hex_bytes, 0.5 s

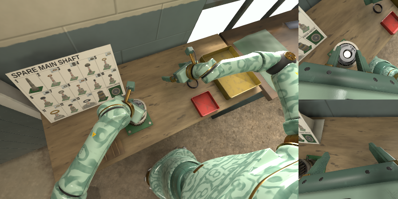R 173 577 379, -41 78 47, 75 0 67, 110. L -1 553 194, 29 84 47, 86 0 -52, 41. Base. Camera 783, 9 93 36, 100 -10 0

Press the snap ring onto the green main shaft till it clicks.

8008008008008008000017BA803855800800800B5D800800800
